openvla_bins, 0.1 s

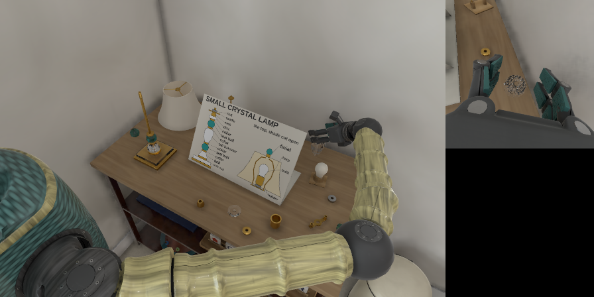R 384 -61 1208, -33 -3 94, 89 -34 30, 71. Base. Camera 943, -3 -70 -71

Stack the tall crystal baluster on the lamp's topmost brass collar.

128 132 134 128 128 128 161 128 128 128
